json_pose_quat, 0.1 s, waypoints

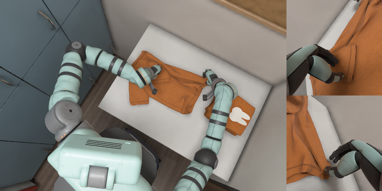R 639 -32 42, 7 7 -100, 58 81 10, 19, tips 13 24 104, 18 55 105, 4 56 105. L 486 169 34, 0 1 -100, -100 -8 0, 26, tips 12 -20 104, 18 -59 105, 3 -59 105. Base. Camera 174 -37 1146, 17 16 -97, 68 -74 0
{"right": {"position": [0.639, -0.032, 0.042], "rotation": [0.025, 0.306, 0.951, 0.043], "gripper": 0.019, "thumb": [0.013, 0.024, 0.104], "index": [0.018, 0.055, 0.105], "middle": [0.004, 0.056, 0.105]}, "left": {"position": [0.486, 0.169, 0.034], "rotation": [0.003, -0.735, 0.678, 0.001], "gripper": 0.026, "thumb": [0.012, -0.020, 0.104], "index": [0.018, -0.059, 0.105], "middle": [0.003, -0.059, 0.105]}, "base": [0.000, 0.000, 0.000]}

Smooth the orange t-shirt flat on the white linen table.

{"right": {"position": [0.639, -0.032, 0.033], "rotation": [0.029, 0.306, 0.950, 0.049], "gripper": 0.010, "thumb": [0.013, 0.032, 0.102], "index": [0.018, 0.049, 0.103], "middle": [0.004, 0.052, 0.104]}, "left": {"position": [0.487, 0.168, 0.027], "rotation": [0.004, -0.735, 0.679, 0.001]}}
